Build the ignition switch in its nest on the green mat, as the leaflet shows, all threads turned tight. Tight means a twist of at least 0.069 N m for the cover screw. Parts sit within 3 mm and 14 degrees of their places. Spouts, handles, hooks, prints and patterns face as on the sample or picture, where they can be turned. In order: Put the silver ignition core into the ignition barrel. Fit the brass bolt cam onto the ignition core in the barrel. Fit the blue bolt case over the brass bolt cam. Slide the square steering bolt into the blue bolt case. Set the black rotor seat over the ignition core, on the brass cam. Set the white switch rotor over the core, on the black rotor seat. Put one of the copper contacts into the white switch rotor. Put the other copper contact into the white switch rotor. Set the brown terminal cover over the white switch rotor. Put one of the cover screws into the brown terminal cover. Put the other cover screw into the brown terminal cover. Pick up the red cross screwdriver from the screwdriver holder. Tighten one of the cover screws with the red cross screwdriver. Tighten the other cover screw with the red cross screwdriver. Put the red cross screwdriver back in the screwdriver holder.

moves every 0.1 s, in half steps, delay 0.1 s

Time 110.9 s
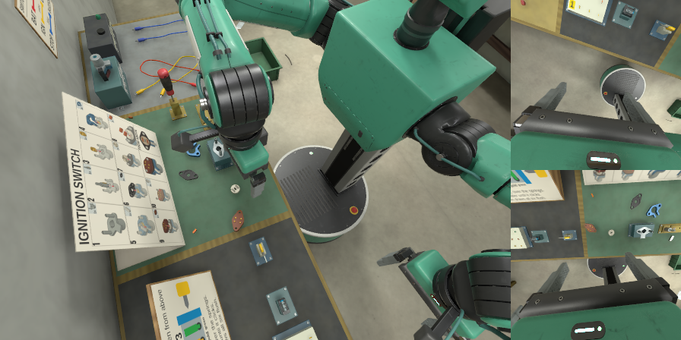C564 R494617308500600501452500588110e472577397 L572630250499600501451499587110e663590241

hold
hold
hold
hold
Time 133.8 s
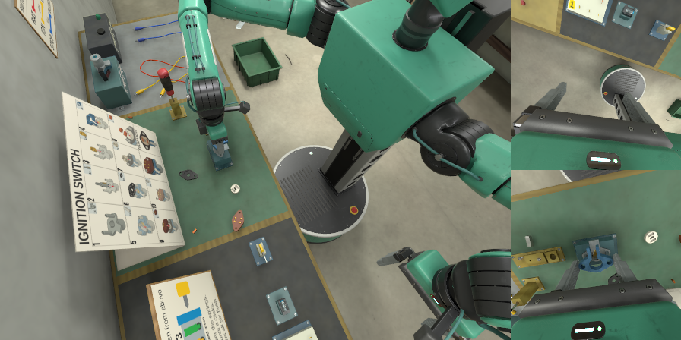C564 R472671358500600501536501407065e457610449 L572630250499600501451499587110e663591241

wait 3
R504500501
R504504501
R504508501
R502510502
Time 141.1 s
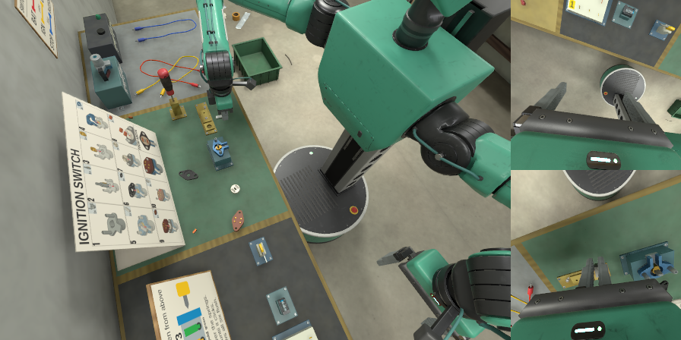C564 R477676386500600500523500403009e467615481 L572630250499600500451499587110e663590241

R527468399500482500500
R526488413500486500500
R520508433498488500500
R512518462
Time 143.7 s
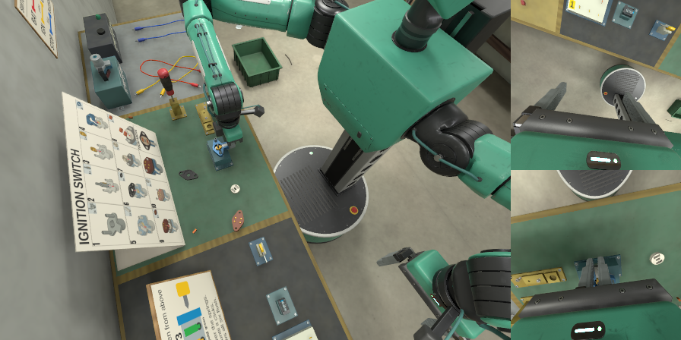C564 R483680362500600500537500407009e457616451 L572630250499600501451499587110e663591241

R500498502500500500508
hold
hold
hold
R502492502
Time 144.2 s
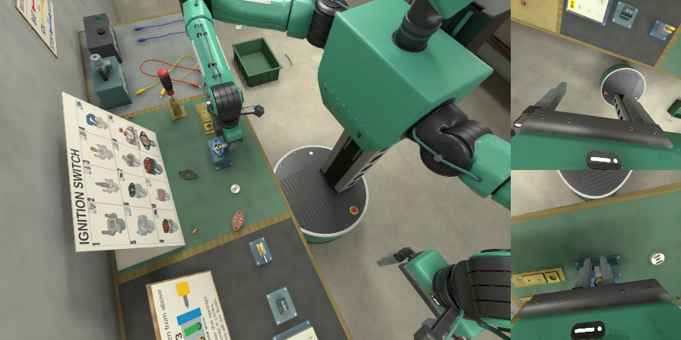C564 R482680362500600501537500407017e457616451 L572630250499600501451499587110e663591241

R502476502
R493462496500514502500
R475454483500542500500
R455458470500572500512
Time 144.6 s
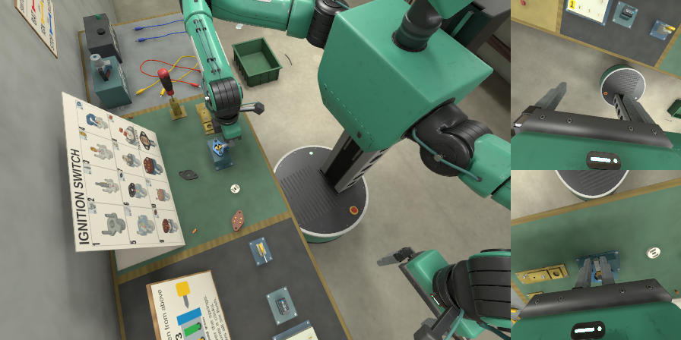C564 R481674361500600500530500404017e457614451 L572630250499600501451499587110e663591241

R441468461500596500500e498480471
R434482456500608500524e497484467
R432490453500612500500e496492458
R430498453500614502530e496498458
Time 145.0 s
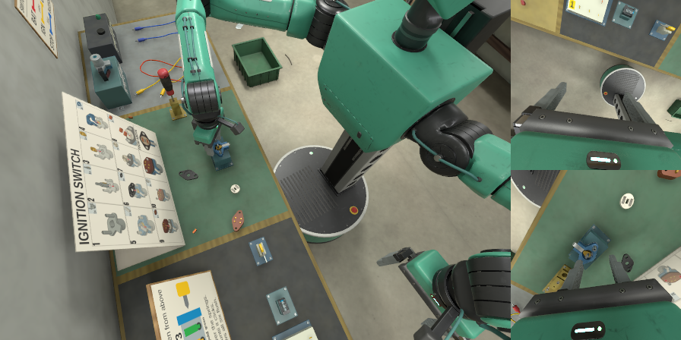C564 R468669353500600501460501408052e457610445 L572630250499600501451499587110e663591241

R432506455500612502500e497502454
R433518458498612502500e498504459
R441534461498610502500e498514459
R453544470500598500500e499522465
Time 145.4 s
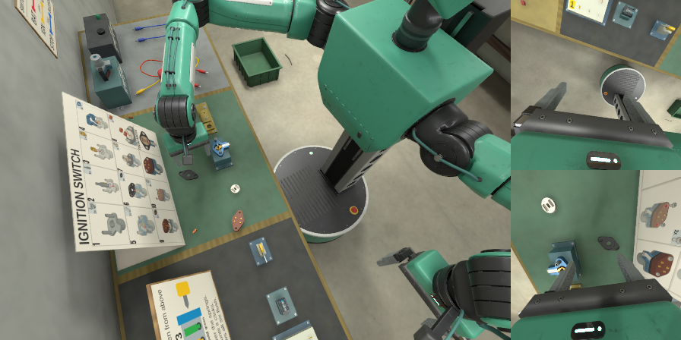C564 R452672342500600500403500476080e456611434 L572630250499600501451499587110e663591241

R469552481500580500500e498528469
R484550491500554502500e499522484
R495536497498526502500
R500522502498508500500
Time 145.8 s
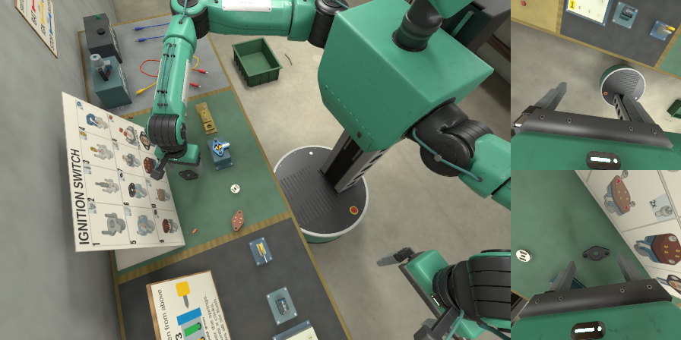C564 R448682339500600501402500517080e456614430 L572630250499600501451499587110e663591241

hold
hold
R502498502
hold
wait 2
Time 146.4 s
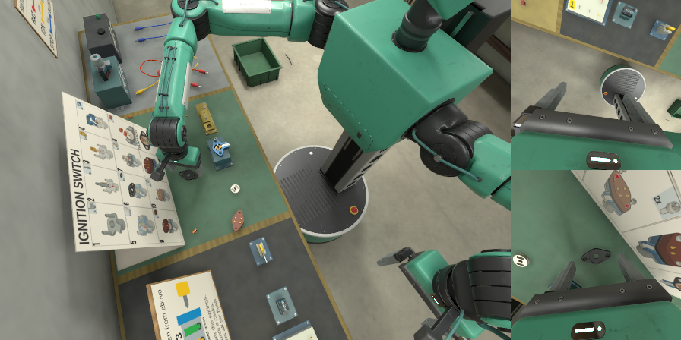C564 R448684339500600500402500519080e456616430 L572630250499600501451499587110e663591241

R501498504
hold
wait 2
R500506502
R500516502
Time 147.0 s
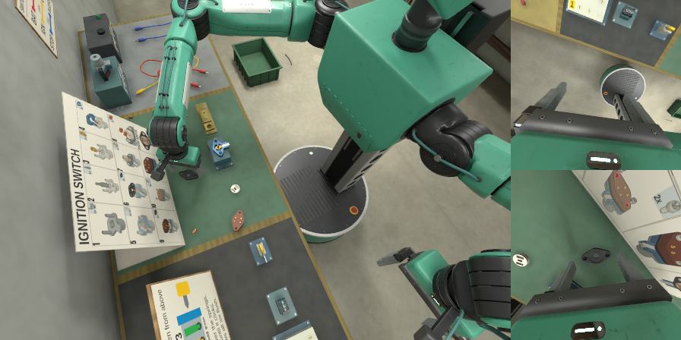C564 R448684339500600500402500519080e456616430 L572630250499600501451499587110e663591241

R500522502
R500524502500502502500
R502522502
R502514502500500500482
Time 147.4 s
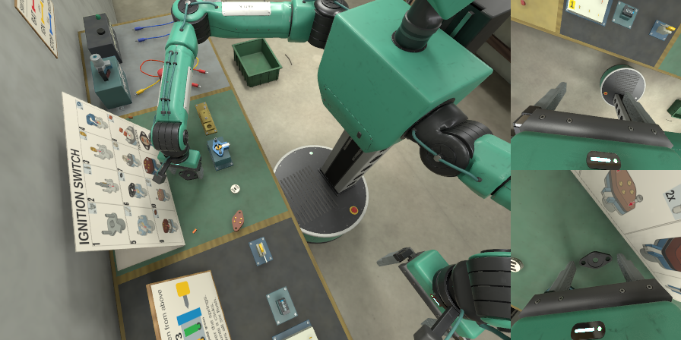C564 R448689339500600500402500519080e456618430 L572630250499600501451499587110e663591241

hold
hold
hold
R501496504
R501484504500502500500
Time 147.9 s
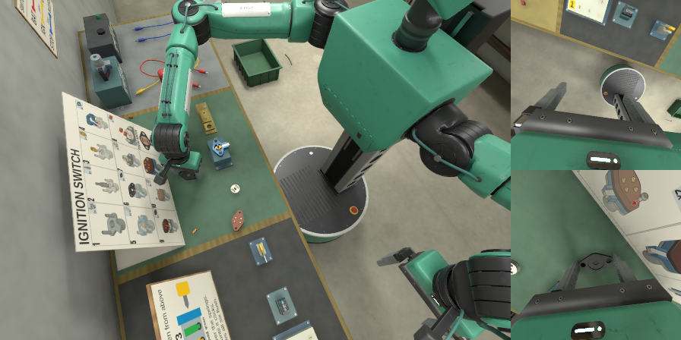C564 R448690339500600501402500519065e456619429 L572630250499600501451499587110e663591241

R507468507500508500500
R523446519500532500500
R542432535500558500500e501460535
R557430549500576500500e503458547
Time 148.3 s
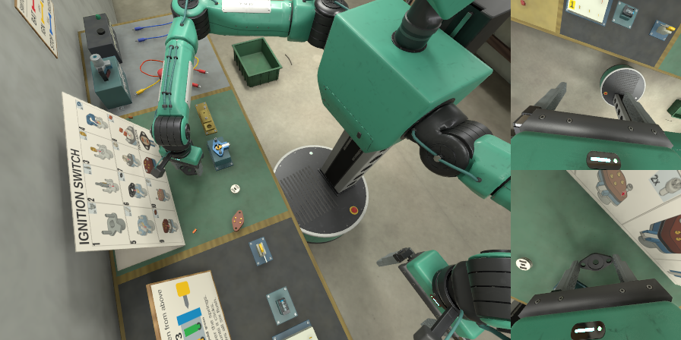C564 R451682341500600501406500535065e456616432 L571630250499600501451499587110e663591241

R566438556500582500500e504464550
R570448559500580500500e506470550
R568458557500572500500e507476546
R559482549500558498500e506486540
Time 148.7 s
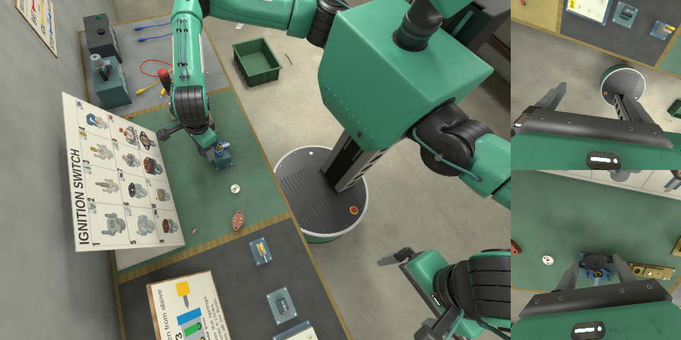C564 R466669354499600501445499584065e457607445 L572630250499600501451499587110e663591241

R545502538498542498500
R526516522500524498500
R513518509
R504512503
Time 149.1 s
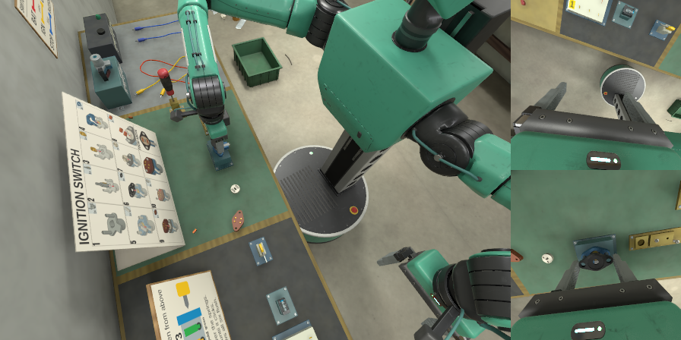C564 R472670358500600501463499593065e458607449 L572630250499600501451499587110e663591241

hold
hold
hold
R502500502
R502504502
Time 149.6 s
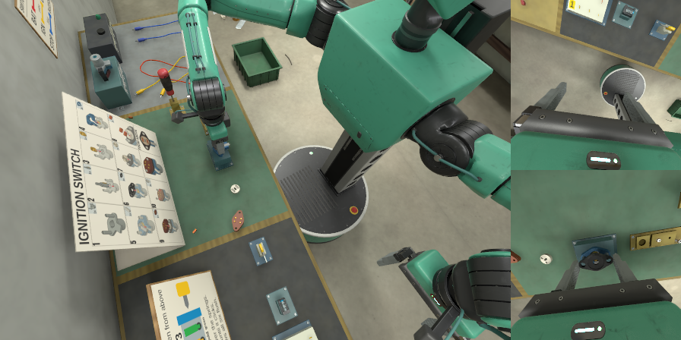C564 R473672358500600501463499593065e458607449 L572630250499600501451499587110e663591241

R502506502
R502508502
R500508502
R500508502
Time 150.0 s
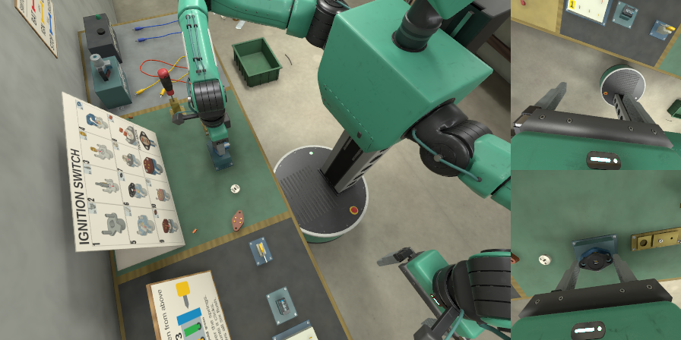C564 R473673358500600501463499593065e457608449 L572630250499600501451499587110e663591241

R502510502
R502510502
R502508502
R502508502
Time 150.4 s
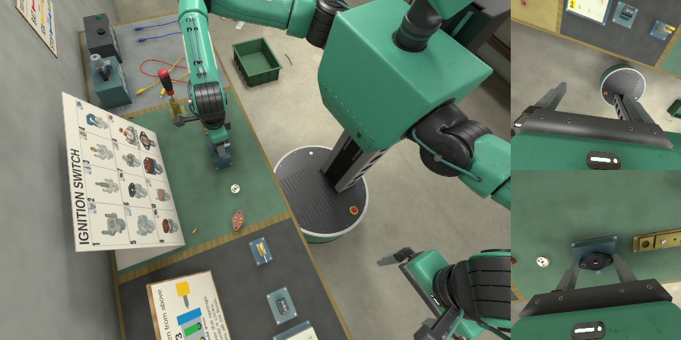C564 R473676358500600501463499593065e457610449 L572630250499600501451499587110e663591241

R502508502
R502508502
R500506502
R502498502
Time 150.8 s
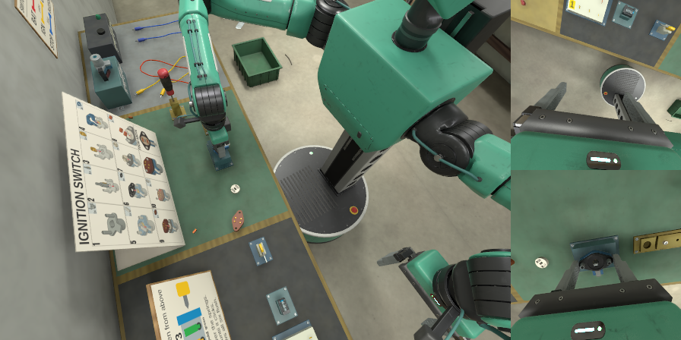C564 R473677358500600501463499593065e457610449 L572630250499600501451499587110e663591241

hold
hold
hold
hold
hold
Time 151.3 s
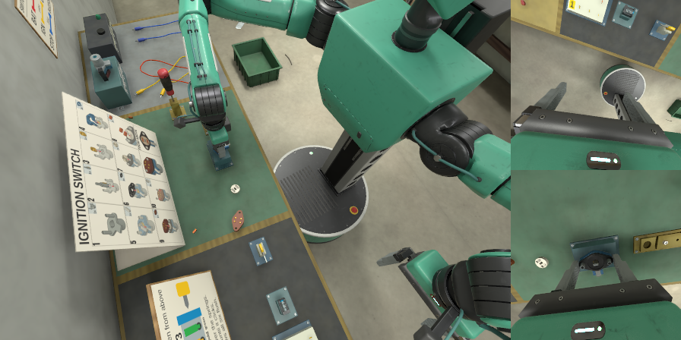C564 R473677358500600501463499593065e457610449 L572630250499600501451499587110e663591241

R500498502500500500510
hold
hold
hold
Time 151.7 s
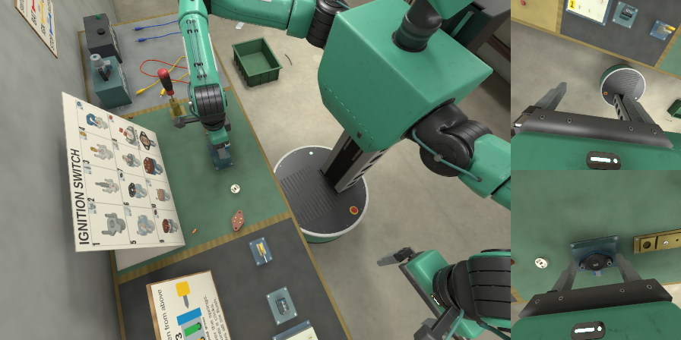C564 R473677358500600501463499593075e457610448 L572630250499600501451499587110e663591241

hold
R502490502
R502478502
R502464502
R502456498498504500500
R515466468500526500500
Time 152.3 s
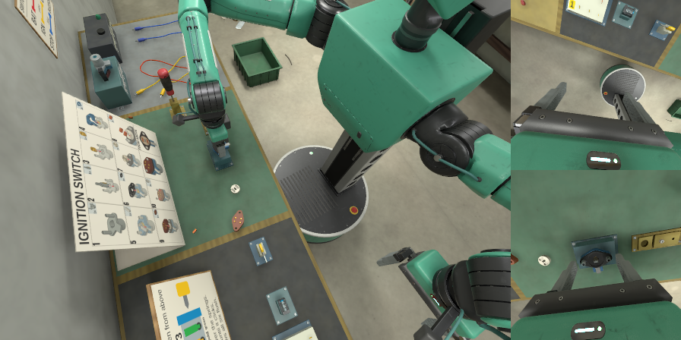C564 R473673358500600501463499593075e457609449 L572630250499600501451499587110e663591241

R533488427500556500494e493486415
R544506405500562500500e496488389
R543518409500548502489
R541528419500528502500
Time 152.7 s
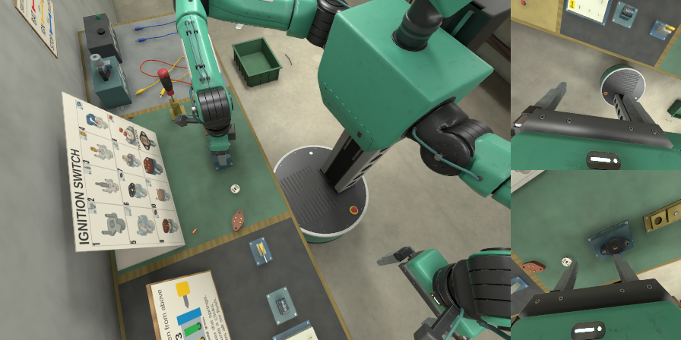C564 R479670343500600501498499600059e457605429 L572630250499600501451499587110e663591241

R538536426498512500487
R528542442
R518542461
R510536480
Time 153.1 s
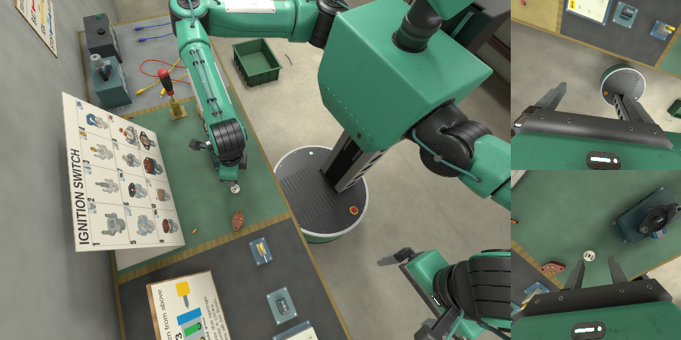C564 R485677329500600501507499600045e458609416 L572630250499600501451499587110e663591241

R506526493
R502514500
hold
hold
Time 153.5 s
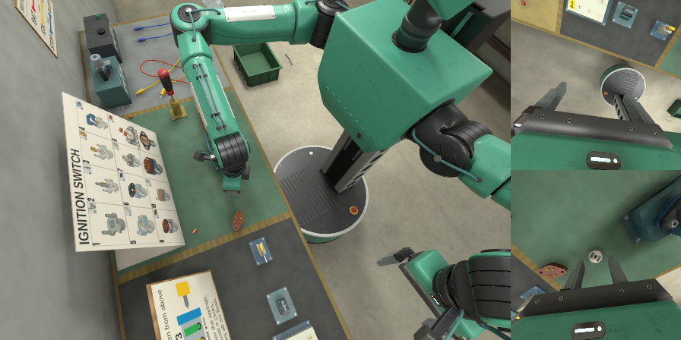C564 R487683326500600501506499600045e458613413 L572630250499600501451499587110e663591241

R502498502
hold
R502504502
R502512502
R502520502e499506494
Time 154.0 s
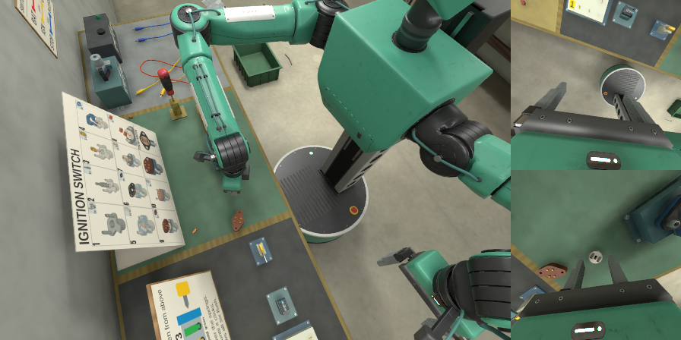C564 R487684326500600501506499600045e458613413 L572630250499600501451499587110e663591241

R502524502
R502522502
R501518504500500500481
R500506502
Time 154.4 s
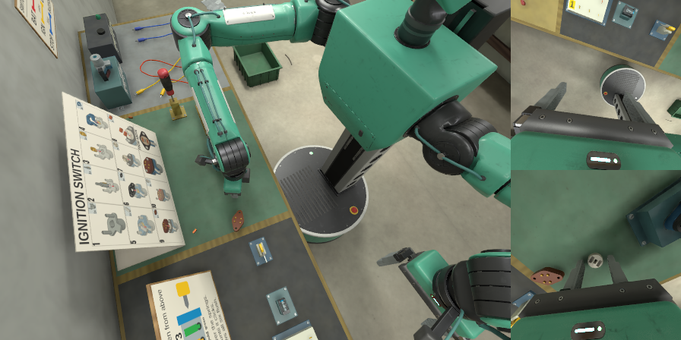C564 R487689326500600501506499600045e458615412 L572630250499600501451499587110e663590240

hold
R500498502
hold
hold
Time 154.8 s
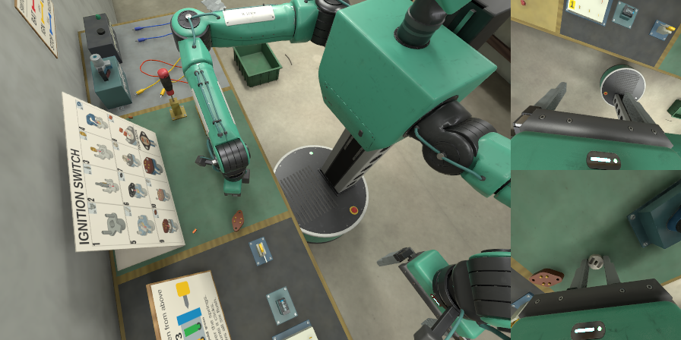C564 R487690326500600501506499600028e458616412 L572630250499600501451499587110e663590241

hold
R501488504
R499472506500502500500
R491450525500512500500
R480436549500522500500
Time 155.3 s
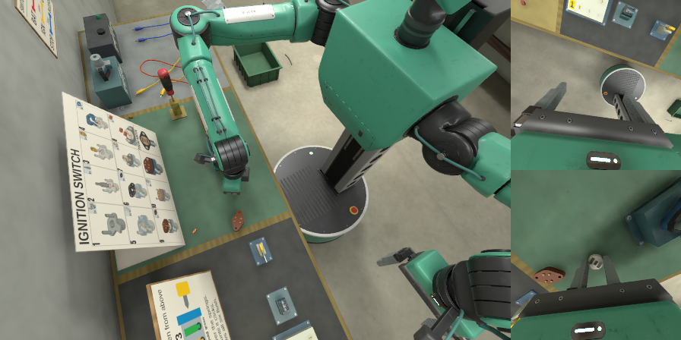C564 R486686327500600501508499600028e458614412 L572630250499600501451499587110e663590241

R469432571500530500500e493458576
R464438585500532500500
R463448590500534500500
R461456590500532500500
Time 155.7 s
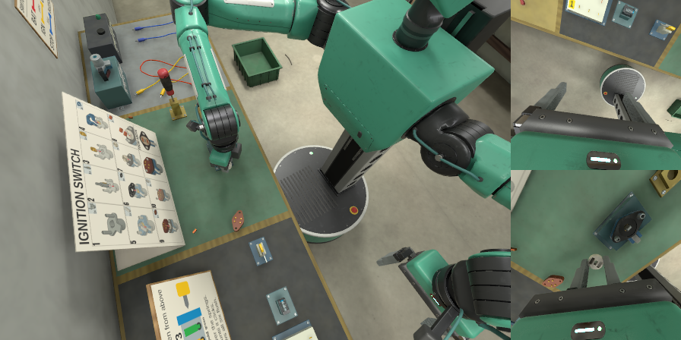C564 R480672342500600500529500596028e457607428 L572630250499600501451499587110e663591241

R465476581500528500500
R472496568500520500500
R483512543500512500500e504504540
R492520521
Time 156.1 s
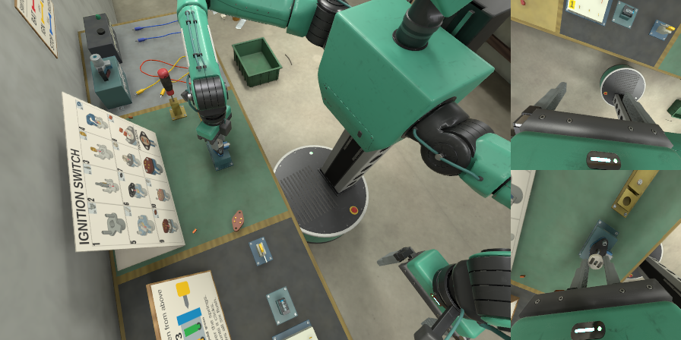C564 R473669357500600500546500589028e457605447 L572630250499600501451499587110e663591241

R499516506
R502508502502500500500
hold
hold
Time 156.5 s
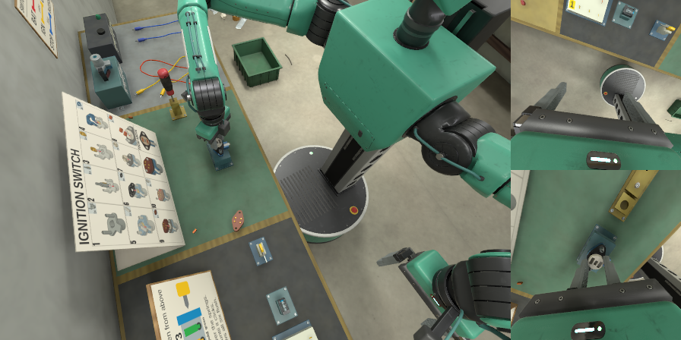C564 R472672359500600501547499588028e458606449 L572630250499600501451499587110e663590241

hold
R502500500
R502502498
R502506500
R502508502
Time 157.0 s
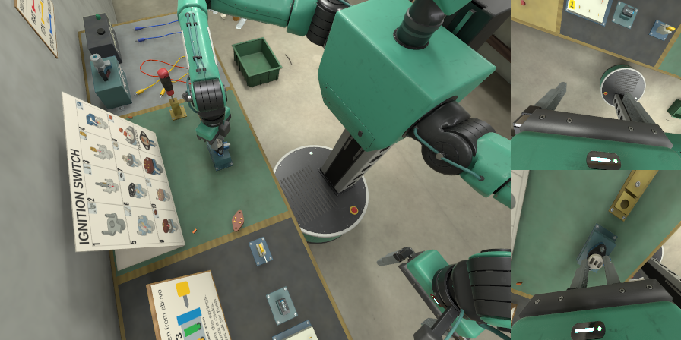C564 R473672358500600501547499588028e457606449 L572630250499600501451499587110e663590241

R502508502
R502508502
R500508502
R500508502
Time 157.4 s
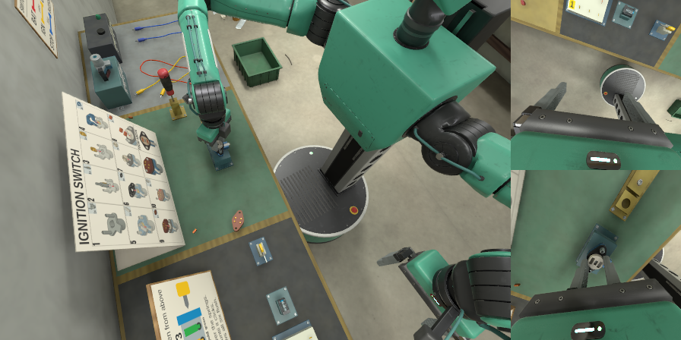C564 R473675358500600501547499588028e457607448 L572630250499600501451499587110e663590241

R502508502
R502508502
R502506502
hold
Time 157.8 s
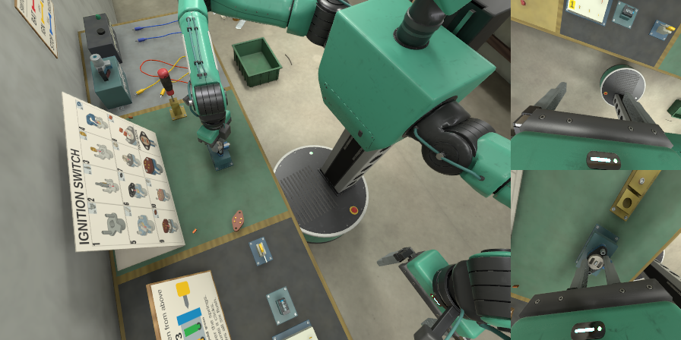C564 R473676358500600501547499588028e457608448 L572630250499600501451499587110e663590241

hold
R500500502
hold
hold
hold
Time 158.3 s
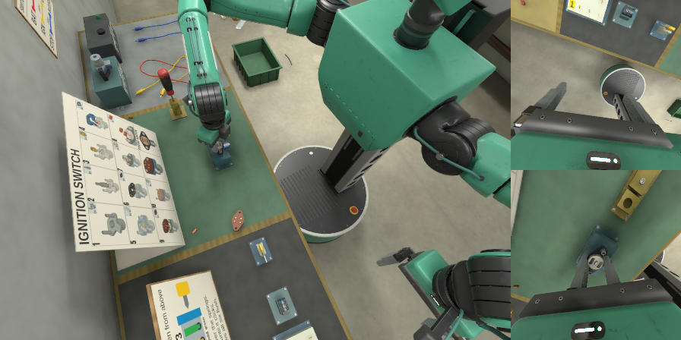C564 R473676358500600501547499588028e457608448 L572630250499600501451499587110e663590241

hold
hold
R501500504500500500506
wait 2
R502500502
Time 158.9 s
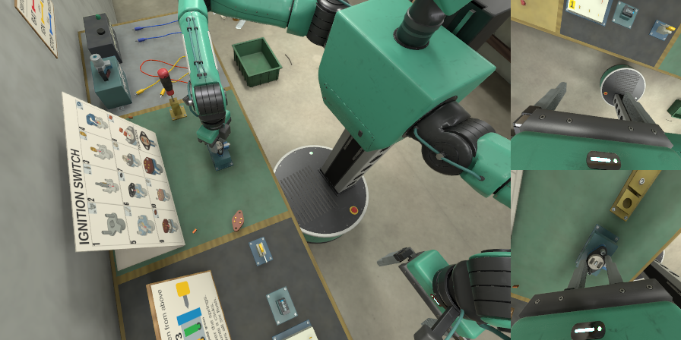C564 R473676358500600501547499588034e457608448 L572630250499600501451499587110e663590241

R502492502
R502478502
R497466487
R492462460498502500500
R485470432498504500500
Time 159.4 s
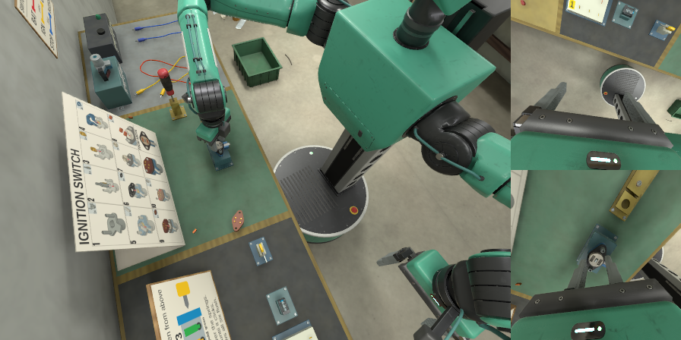C564 R472672357500600501547499588034e457607448 L572630250499600501451499587110e663590241

R482486410500506500500
R479498402500506500497
R478504398e504500401
R478508399498504502500
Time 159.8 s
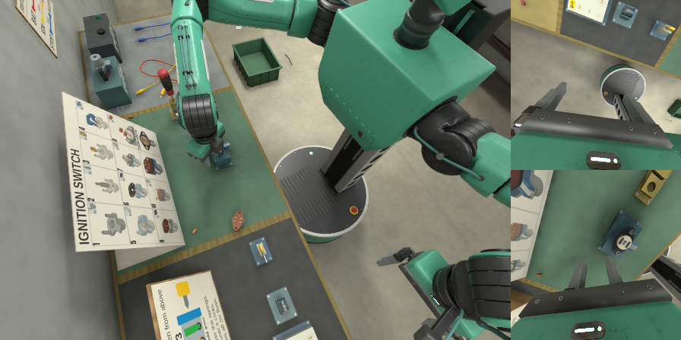C564 R468668340501600501550499586034e457606431 L572630250499600501451499587110e663590241

R477510401500506502497
R477514401500506502500
R478518399498506502500
R477522401498506502500
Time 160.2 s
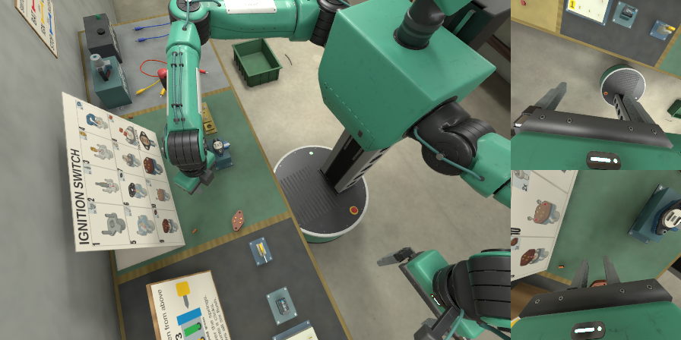C564 R463671318500600501554499584028e459607410 L572630250499600500451499587110e663590241

R478526406498506502500e536520403
R482530419
R485534436498502502500
R490534461
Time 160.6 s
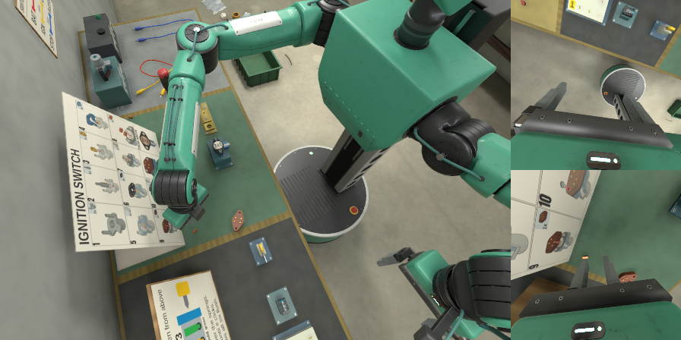C564 R459676298500600501557499582028e466612390 L572630250499600501451499587110e663590241

R495526485
R498516498
hold
hold
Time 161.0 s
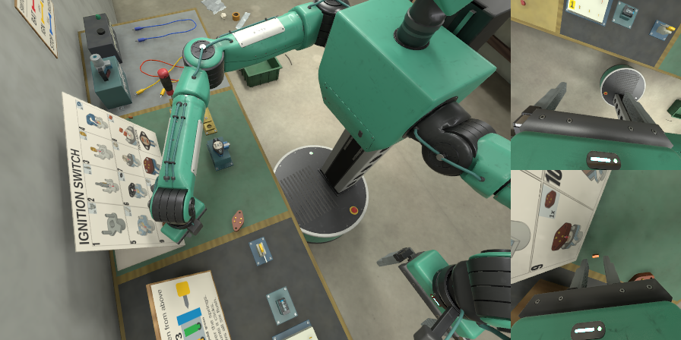C564 R458682292500600500557500582028e469616384 L572630250499600501451499587110e663590241

hold
R499506504500502500500
R499514504
R501522504500502500500
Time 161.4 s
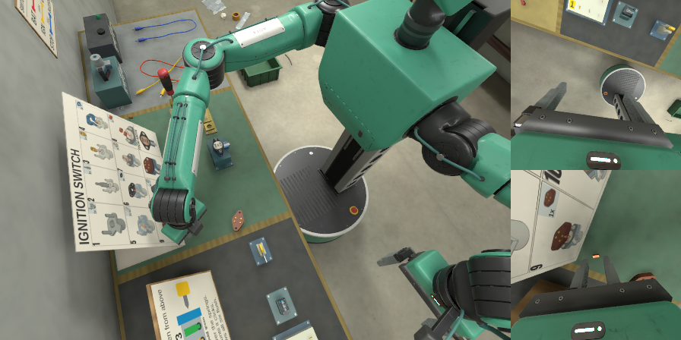C564 R458683292500600500557500582028e469617384 L572630250499600501451499587110e663590241

R502524502500502500500
R502520502500502500500
R502514502500502500482
hold
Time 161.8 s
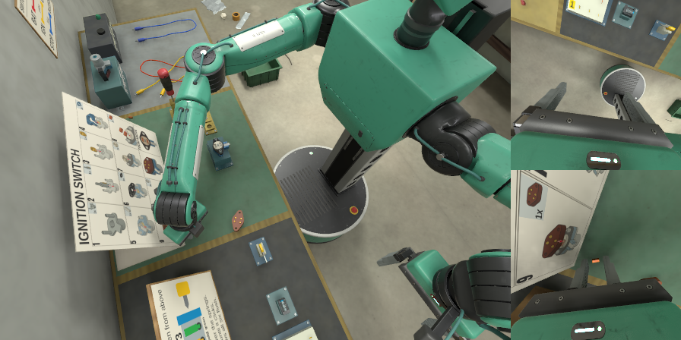C564 R458688292500600501559499581028e470620383 L572630250499600501451499587110e663590241

hold
hold
R500496502
R499486504500500500497
R502472511500496500500
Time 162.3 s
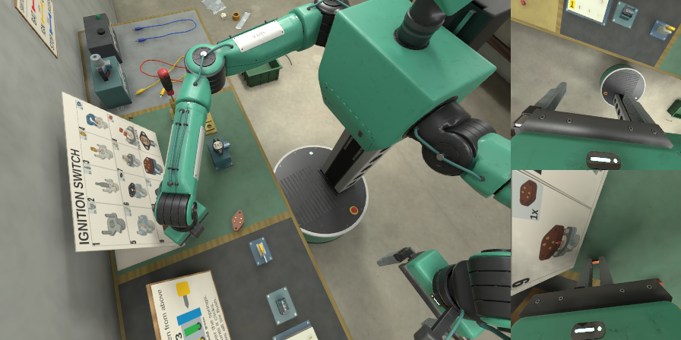C564 R458689292500600501559499581013e470620383 L572630250499600501451499587110e663590241

R506456538500486502500e481470535 Le498498500
R513448566500472500500e468462567
R516450589500462500500e462464586
R519458598500456498500e465472593
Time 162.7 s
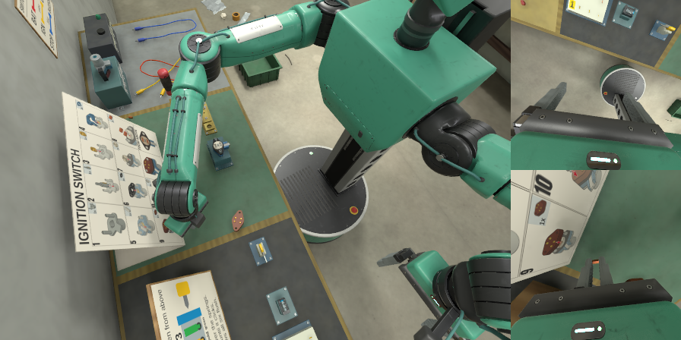C564 R459681299500600500550500586013e466614391 L572630250499600501451499587110e663590241

R519464598500454498500
R521468598500454498500
R521470598500454500500
R522472602500452500500
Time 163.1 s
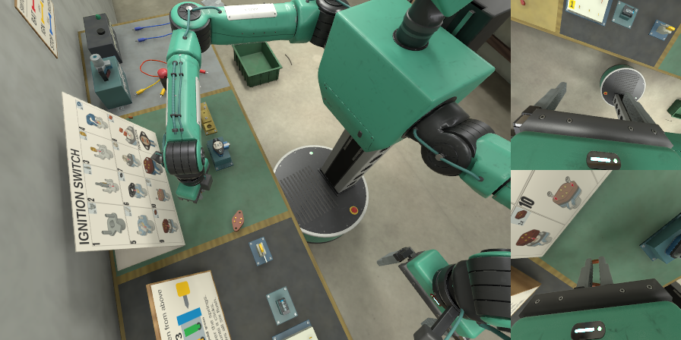C564 R463673319500600500520500598013e459609411 L572630250499600501451499587110e663591241

R522476602502452498500
R519478604502454498500e494488589
R518484600502456498500e498490587
R520490594500458500500e503496586
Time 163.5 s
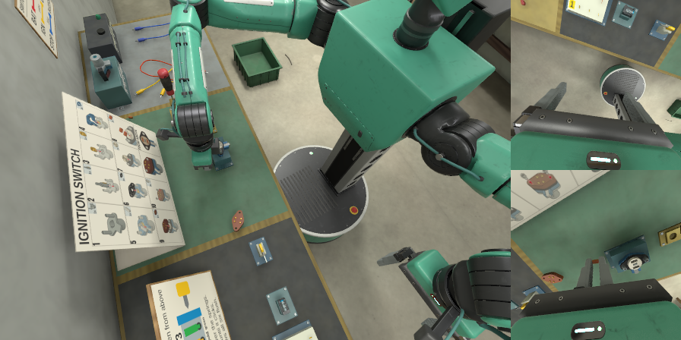C564 R467668340500600500486500599013e456607431 L572630250499600501451499587110e663590241

R518504581500468500500e506504573
R512512562500482498500
R507516536502492498500
R503518515
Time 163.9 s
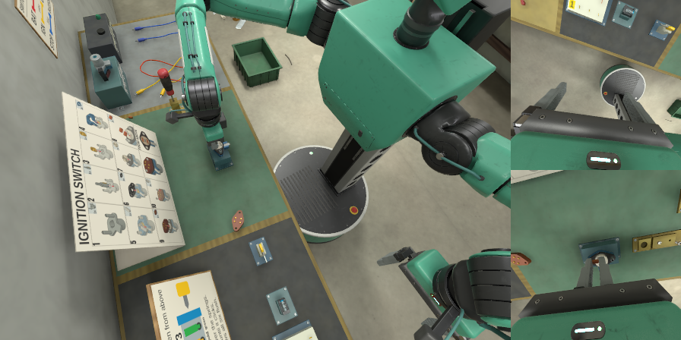C564 R470669356500600500464500593013e457607448 L572630250499600501451499587110e663591241

hold
hold
R502498502
hold
